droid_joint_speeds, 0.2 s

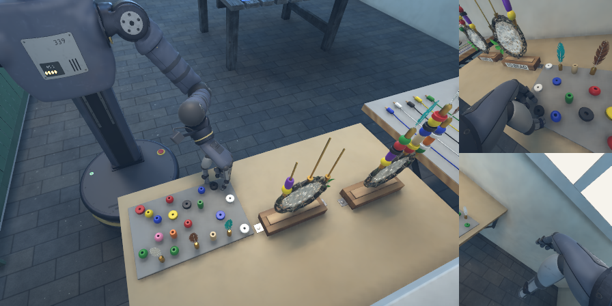R joints 99 51 -67 108 -107 95 -127, 540 -220 1035, 0 0 -100, 100 0 0, 96, tips 15 -12 123, 21 106 124, 4 106 125, -13 107 122, -28 104 102. L joints 13 33 -9 117 13 -87 67, 541 306 745, 23 -25 -94, -74 -67 0, 21, tips 15 -22 124, 15 -72 126, 6 -43 74, -10 -40 66, -21 -39 59. Torso joints 550. Base. Camera 907 179 1362, -57 27 -77, 41 91 2

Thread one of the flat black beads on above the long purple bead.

[0.00, -0.01, 0.00, -0.01, 0.00, 0.00, 0.00, 0.00, 0.000, 0.000, 0.000, 0.000, 0.000, 0.000, 0.000, 0.000, 0.000, 0.000, 0.000, 0.000, 0.000, 0.000, 0.000, -0.03, -0.01, 0.00, -0.04, -0.01, 0.05, 0.00, 0.78, 0.000, 0.000, 0.000, 0.000, 0.000, 0.000, 0.000, 0.000, 0.000, 0.000, 0.000, 0.000, 0.000, 0.000, 0.000, -0.001, 0.000, 0.000, 0.00]
